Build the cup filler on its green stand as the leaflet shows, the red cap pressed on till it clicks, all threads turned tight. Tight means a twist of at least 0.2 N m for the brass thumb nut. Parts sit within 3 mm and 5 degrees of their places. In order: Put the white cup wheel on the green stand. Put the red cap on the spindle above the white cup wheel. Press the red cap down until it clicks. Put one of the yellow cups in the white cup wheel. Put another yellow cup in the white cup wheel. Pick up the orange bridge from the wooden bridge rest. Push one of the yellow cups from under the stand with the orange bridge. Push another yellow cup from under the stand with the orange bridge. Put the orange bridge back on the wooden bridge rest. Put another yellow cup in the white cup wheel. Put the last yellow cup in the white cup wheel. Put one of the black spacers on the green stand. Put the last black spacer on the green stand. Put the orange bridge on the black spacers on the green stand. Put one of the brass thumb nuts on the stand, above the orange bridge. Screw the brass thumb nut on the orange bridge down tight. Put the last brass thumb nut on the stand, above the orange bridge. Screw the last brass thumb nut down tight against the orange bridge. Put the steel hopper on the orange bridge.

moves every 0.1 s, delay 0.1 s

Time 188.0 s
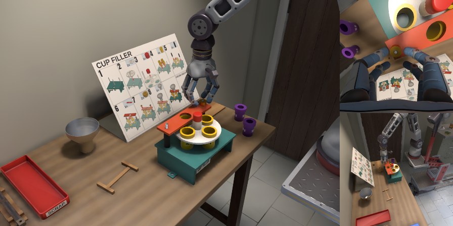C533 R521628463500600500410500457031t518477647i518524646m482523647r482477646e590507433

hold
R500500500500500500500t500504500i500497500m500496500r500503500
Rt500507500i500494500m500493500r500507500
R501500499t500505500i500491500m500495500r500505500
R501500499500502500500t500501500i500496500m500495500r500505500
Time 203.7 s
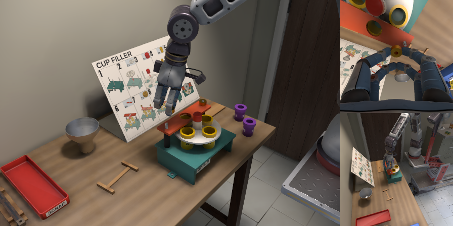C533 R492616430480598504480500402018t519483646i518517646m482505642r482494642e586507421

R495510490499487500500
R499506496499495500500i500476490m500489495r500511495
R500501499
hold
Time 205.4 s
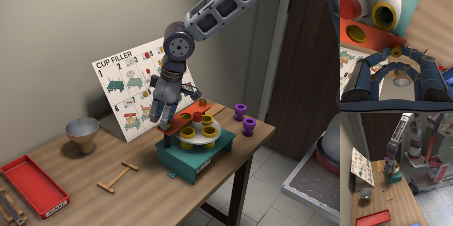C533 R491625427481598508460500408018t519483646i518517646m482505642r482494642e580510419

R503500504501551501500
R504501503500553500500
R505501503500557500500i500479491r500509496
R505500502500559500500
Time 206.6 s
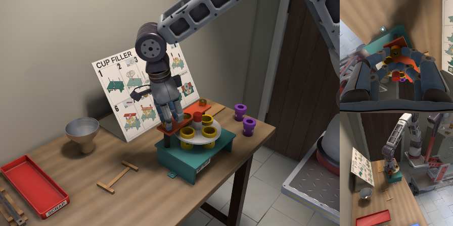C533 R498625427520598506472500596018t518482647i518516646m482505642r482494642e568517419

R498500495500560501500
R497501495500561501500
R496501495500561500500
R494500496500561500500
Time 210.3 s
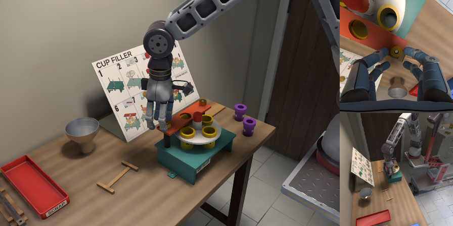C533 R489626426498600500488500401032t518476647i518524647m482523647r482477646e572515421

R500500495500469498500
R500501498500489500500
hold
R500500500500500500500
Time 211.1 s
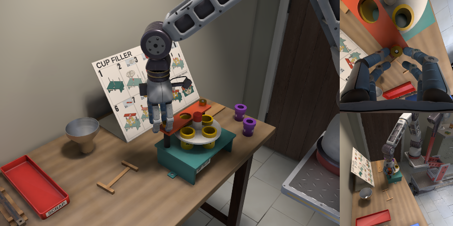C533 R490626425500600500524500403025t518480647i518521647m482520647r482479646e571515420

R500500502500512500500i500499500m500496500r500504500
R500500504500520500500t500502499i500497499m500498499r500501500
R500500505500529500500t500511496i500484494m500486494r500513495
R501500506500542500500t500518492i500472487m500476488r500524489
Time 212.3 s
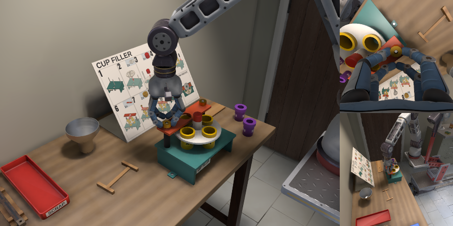C533 R494626430500600500400500494019t518482647i518518647m482505643r482492643e573514422

R508500497500557500500t500507498i500494499m500504502r500496502
R507500495500557500500t500509498i500492498m500501501r500499501
R506500494500558500500t500511496i500488496m500497499r500503499
R504501493501558500500t500510497i500490497m500498499r500503499
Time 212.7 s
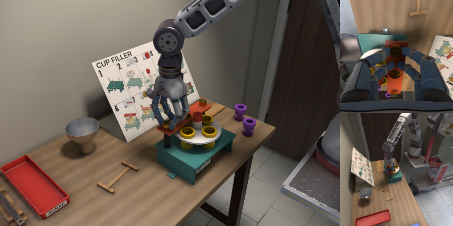C533 R497626429500600500427500569020t518482647i518518647m482508644r482489644e576512422

R503501492501557500500t500508497i500492497m500501500r500499500
R501500491500557501500t500507497i500495498m500504501r500496501
R499501491500557501500t501506498i500496499m500505502
R497501492500557500500i500495498m500503501
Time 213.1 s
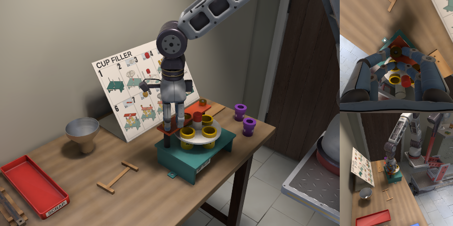C533 R499626426500600500501500600020t518482647i518518647m482509644r482489644e577511420

R496500492500557500500t501510497i500491497m500497499r500502499
R495500493500557500500t500511496i500488495m500494497r500506498
R493500494501557500500t500511496m500494498
R492501496501557500500i500488496m500497499r500503499
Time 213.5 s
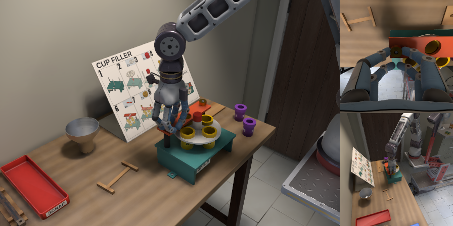C533 R497627422500600500573500568019t518483647i518518647m482507643r482491643e577512419

R492500497500551500500t501509497i500489496m500500501r500501500
R495500499500530500500i500490496m500501500r500499500
R498500500500511500500t500508497i500491497m500501500r500498500
Rt500507498m500502501r500498501
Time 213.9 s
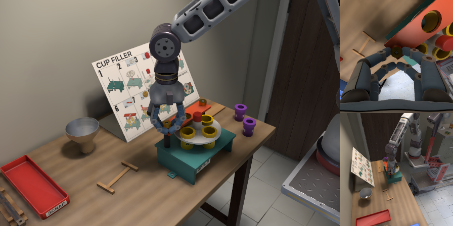C533 R495627421500600500598500518019t518483647i518519647m482507643r482491643e574513418

Rm500501501
Rt500505498i500494498
R500500500500498500500t500501499i500498499m500499499r500501499
R501500501500495500500t500499500i500501500r500501499
R502500501500490500500m500500499r500500499
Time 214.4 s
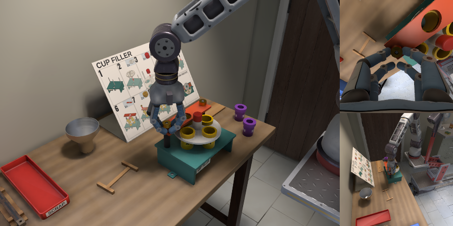C533 R495627421500600500598500519021t518482647i518519647m482507644r482490644e574513418

R503500501500481500500t500499500i500501500m500502500r500498500
R505500502500464500500i500501500
R507500504500449500500t500496500i500504500m500504501r500496501
R507500506500442500500t500495500i500505500m500511502r500492502
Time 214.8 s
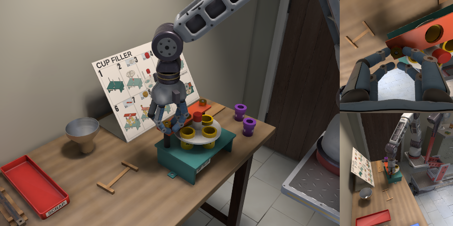C533 R496627422500600500584500554024t518480647i518521647m482509643r482489643e575512419

R505501508500441500500t501495499m500512502r500490502
R504500509500441500500t501498500i500501500m500510502r500492502
R502500509500441499500i500499500m500506502r500494502
R500500509500441499500t500501500m500504501r500497501
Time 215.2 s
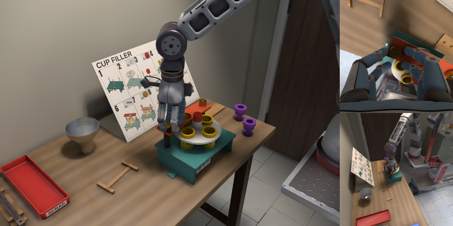C533 R499627425500600500515500599033t519475647i518525647m482520646r482479646e577512420

R498501509500441500500
R497500508500441500500r500499500
R495500507500441500500
R493500506500441500500
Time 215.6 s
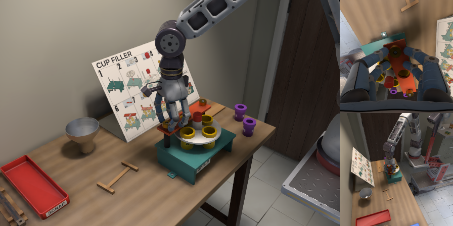C533 R498627429500600500437500577031t519476647i518524647m482523646r482477647e577512421

R492500505500441500500
R491500503500441499500
R490500501500441499500
R490500498500440500500
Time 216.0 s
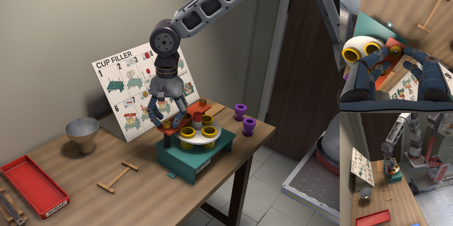C533 R494627431500600500400500504031t519476647i518524647m482523646r482477647e574513422

R492500496500440500500
R493500495500441500500
R493500494500441500500
R494500493500441500500
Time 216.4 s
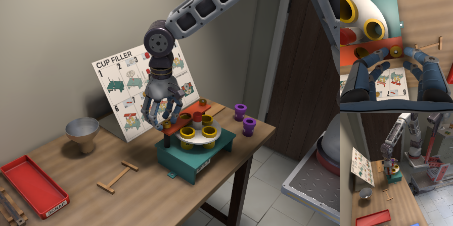C533 R491627429500600500431500428031t519476647i518524647m482523646r482477647e572515422

R496500492500441500500
R499500491500441499500
R500500492500448499500
R500500495500469500500
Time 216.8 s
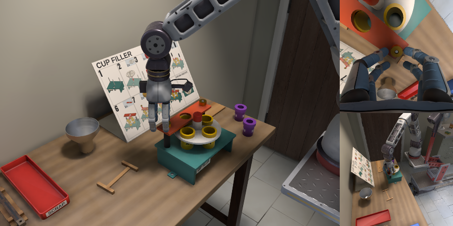C533 R489627425500600500508500400031t519476647i518524647m482523646r482477647e570516420

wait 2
R500500500500500500500
hold
Rt500502500i500497500m500498500r500502500
R500500501500502500500t500505500i500494500m500496500r500505500
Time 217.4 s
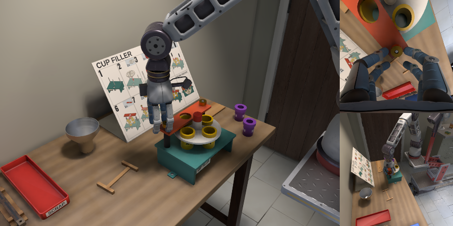C533 R490627425500600500525500403031t519476647i518524647m482523646r482477647e571515420

R500500501500504500500m500496500
R500500501500507500500t500505500i500494500m500496500r500505500
R500500502500512500500t500504500i500499499m500496500r500504500
R499500503500520500500t500504498i500492497m500495498r500506498
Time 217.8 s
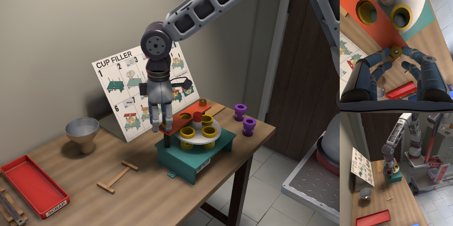C533 R490627425500600500518500402022t519482647i518519647m482519646r482482647e571515420

R500501505500529500500t500512495i500479491m500483493r500518492
R501501506500542500500t500519491i500468485m500474487r500527486
R502500508500551500500r500521488
R504500508500556500500t500519492i500471487m500485493r500514493
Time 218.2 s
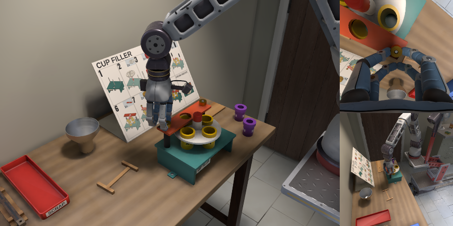C533 R490627427500600500470500405018t519483646i518517646m482506642r482496641e570516421

R505500508500557501500t500518492i500474488m500487494r500512494
R507500506500557501500t500517493i500475489m500488495r500511495
R508500504500557500500i500476490m500490496r500510496
R508500502500557500500t500516494i500477491m500491496r500509496
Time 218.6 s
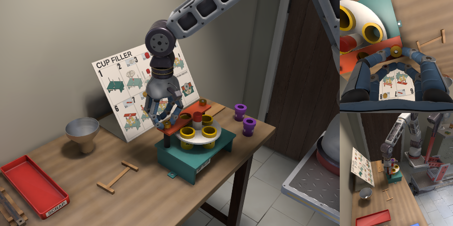C533 R492627430500600500410499456018t519483646i518517646m482506642r482495642e572515422

R508500501500557500500t500515494i500478491m500492496r500508496
R508500499500557500500t500514495i500480492m500493497r500507497
R508500497500557500500t500514495i500482493m500494498r500506498
R507500495500557500500t500513495i500483493m500495498r500505498
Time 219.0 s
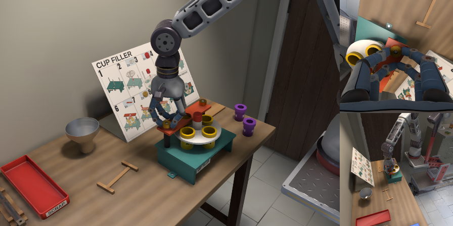C533 R496627430500600500406500535018t519482646i518517646m482507642r482495642e574513422

R506500494501557500500t500512495i500485494m500496498r500504498
R504500493501557500500t500511496i500486495m500497499r500502499
R503500492500557501500i500487495m500498499
R501500491500557501500
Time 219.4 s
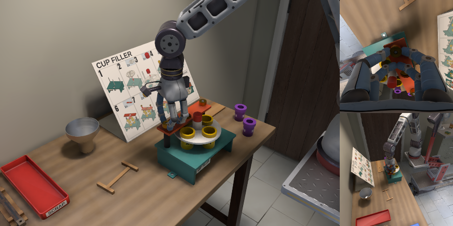C533 R498627428500600500461500592019t518482647i518517646m482507643r482494643e576512421

R499500491500557500500
R497500491500557500500
R496500492501557500500
R494500493501557500500
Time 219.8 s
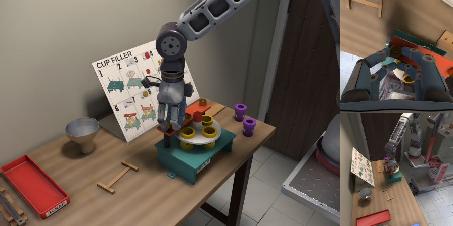C533 R499627424500600500540500592019t518482646i518517647m482507643r482494643e577512420

R492500494500557501500
R491500496500557501500
R492500497500551500500
R494500499500530500500
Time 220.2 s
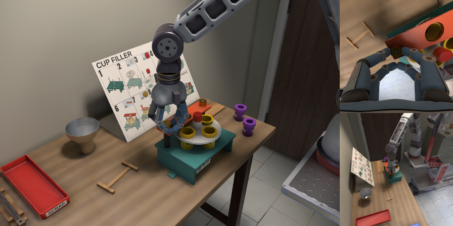C533 R496627421500600500594500534019t518483646i518518647m482507643r482494643e575512419

hold
R499500501501501500500
hold
hold
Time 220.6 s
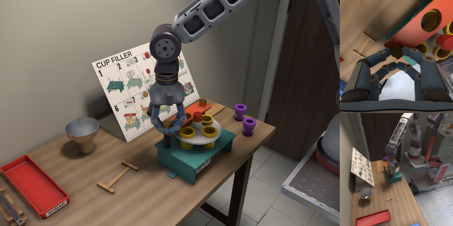C533 R495627421500600500598500517019t518483646i518518647m482507643r482494643e574513418

R500500501500498500500t500506498i499491498m500499500r500501500
R500500501500496500500t500501500i500498500r500501500
R501500501500491500500t500499500i500501500m500501500r500499500
R502500502500484500500
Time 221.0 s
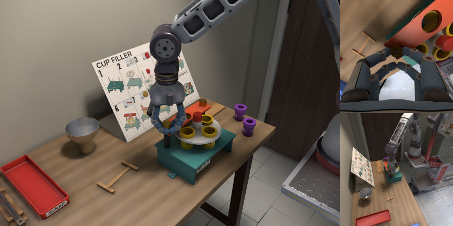C533 R495627421500600500598500521021t518482647i518519647m482508643r482494643e574513418

R504500503500467500500t500499500m500501500r500499500
R506500504500451500500t500499500i500501500m500502500r500498500
R507500506500442500500t500496500i500504500m500504500r500496500
R506500507500441500500t500494500i500505500m500510502r500489502
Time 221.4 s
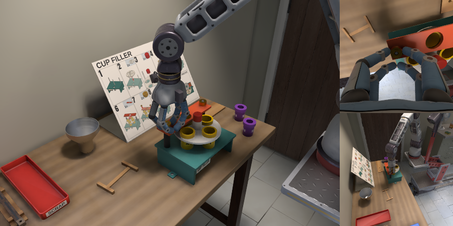C533 R497627423500600500574500567024t518480647i518521647m482509643r482492643e576512419

R505500508500441499500i500503500m500511503r500488503
R503500509500441499500t500498500m500510503r500489503
R500500509500441499500t500501500r500493502
R498500509500441500500
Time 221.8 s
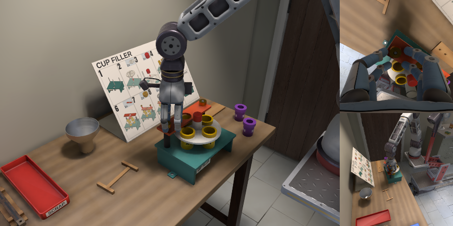C533 R499627426500600500499500600033t518475647i518524647m482521646r482480646e577512420

R497501508500441500500i500499499m500502500
R496500508499441500500r500499500
R493500506500441499500r500499500
R492500505500441500500
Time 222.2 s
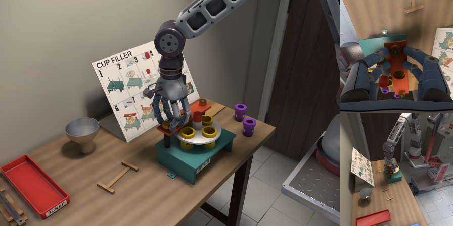C533 R497627429500600500425500566031t518476647i518523646m482523647r482477647e576512421

R491501503500441500500
R491500502500441500500
R490500499500441500500
R491500497500441500500
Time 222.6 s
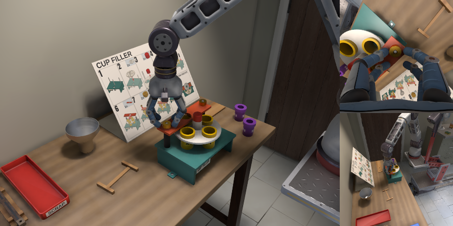C533 R493627430500600500401500487031t518476647i518523646m482523646r482477647e573514422

R492500495500441499500
R494500494500441499500
R495500493500441500500
R496500492500441500500
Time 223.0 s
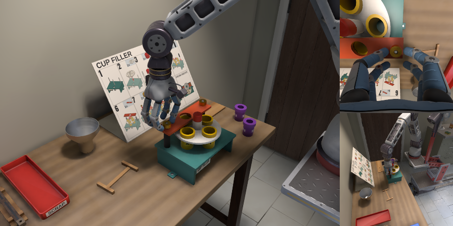C533 R490627428500600500443500418031t518476647i518523646m482523646r482477647e571515422

R497500491500441500500
R499500492500445500500
R500500494500464500500
hold
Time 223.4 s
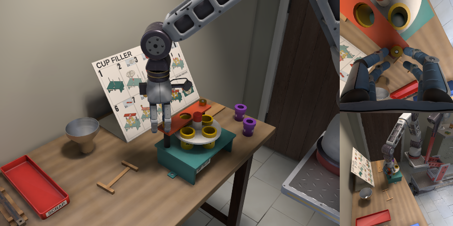C533 R489627425500600500519500402031t518476647i518523646m482523646r482477647e570516420

R500500500
R500500501500500500500
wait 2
R500500500500502500500t501502500i500499500m500499500r500502500
R500500500500503500500t501505500i500496500m500495500r500505500
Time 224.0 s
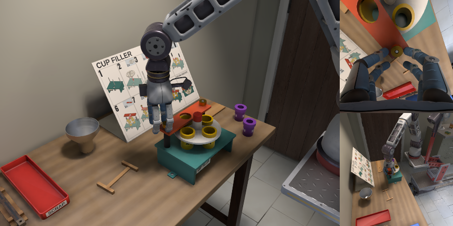C533 R489627425500600500525500403031t518476647i518523646m482523646r482477647e570516420

R500500501500506500500t500505500
R500500502500511500500t500505500i500496500m500495500r500505500
R500500503500518500500t500504500i500499500m500496500r500504500
R500500504500527500500t500507497i500489496m500490496r500510496
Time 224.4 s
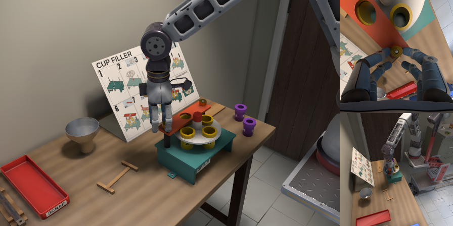C533 R489627425500600500516500401023t518482647i518520646m482519647r482482647e570516420

R501500506500539500500t500516493i500476490m500478490r500522490
R502500508500550500500t500521490i500469485m500473486r500527486
R504500508500555500500t500519491i500473487m500483491r500517491
R505500507500557501500t500519492i500474489m500486494r500514494
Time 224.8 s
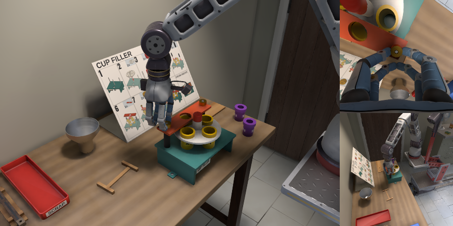C533 R490627427500600500464500407019t518483646i518518646m482506641r482495642e570516421

R506499506500557501500t500517493i500476490m500489495r500511495
R507499504500557500500i500477491m500490496r500510496
R508500502500557500500t500515494i500480492m500491496r500509496
R508500501500557500500t500514494i500482493m500493497r500507497
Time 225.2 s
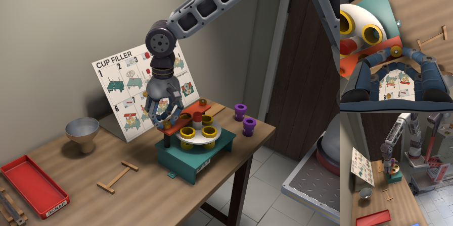C533 R492627430500600500408500462018t518483646i518518646m482506642r482495642e572515422

R508500499500557500500t500513495i500484494m500495498r500505498
R508500497500557500500t500512495i500485495m500496498r500504498
R507500495500557501500i500486495
R506500494501557501500t500512496m500497499r500504499
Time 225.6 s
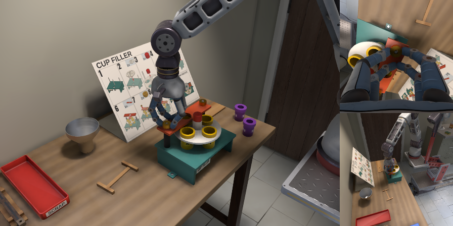C533 R496627430500600500409500541019t518482647i518518646m482506643r482494643e575513422

R504500493501557500500i500487496
R503500492500557500500
R501500492500557501500
R499500491500557501500t501511496i500488496m500497499r500502499
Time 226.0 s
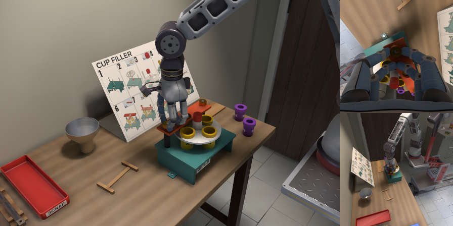C533 R499627427500600500467500594019t518482647i518517646m482507643r482494643e577512421

R497500491500557500500i500490496m500499499r500501499
R496500492500557500500t501510497i499491497r500499500
R494500493501557500500t501509497i499492497m500501500
R493500494501557500500i499491497
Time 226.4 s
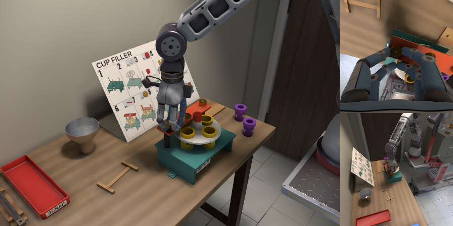C533 R498627424500600500546500589019t518482647i518518646m482507643r482493643e577512419

R491500496500557501500i499491497
R491500497500553501500t500509497i499490497m500499500
R494500499500535500500
hold
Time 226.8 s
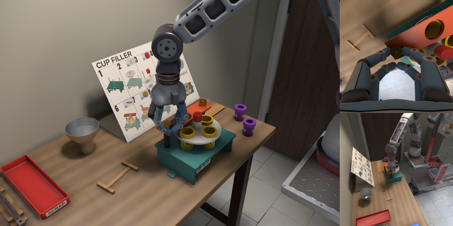C533 R495627421500600500595500530020t518483647i518518647m482508643r482493643e575513418

hold
hold
R500500501500498500500t500504499i500495499m500501500
R500500501500496500500t501500500i500499500m500501500
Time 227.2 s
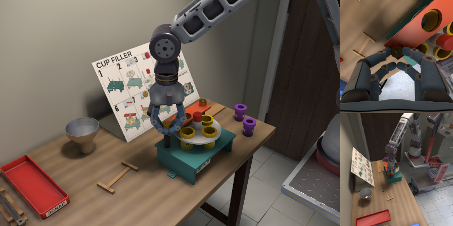C533 R495627421500600500598500518020t518483647i518519647m482508643r482493643e574513418

R501500501500491500500t500499500i500501500r500499500
R502500501500484500500
R505500502500467500500t500499500i500501500m500501500r500498500
R507500504500451500500t500499500i500501500m500502500r500498500
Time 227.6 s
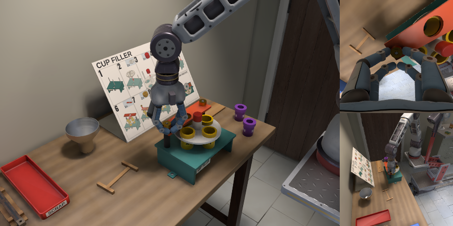C533 R496627422500600500594500534023t518481647i518520647m482509643r482492643e574513419

R507500506500443500500t500495500i500505500m500506501r500494501
R506500507500442500500t500494499m500511502r500489502
R504500508500441500500m500511502r500489502
R503500509500441500500t500499500i500500499m500509502r500491502
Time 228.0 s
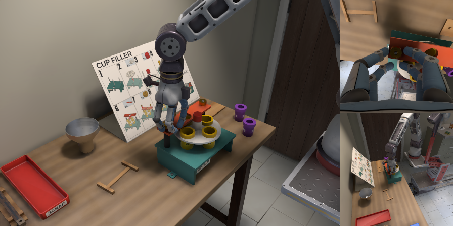C533 R498627424500600500541500591032t518476647i518524647m482516645r482485645e576512419

R501501509500441500500t500501500
R499500509500442500500i500499500m500503501r500497501
R496500508500442499500
R495500508500441499500
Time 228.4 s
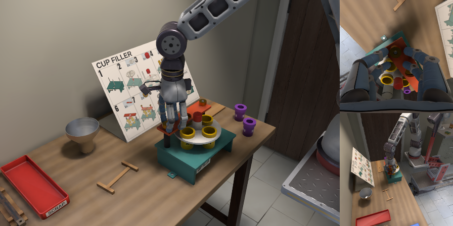C533 R498627428500600500459500591032t518476647i518524646m482523646r482478646e577512421

R493500506500441500500r500499500
R492500505500441500500
R491500503500441500500
R491500502500441500500
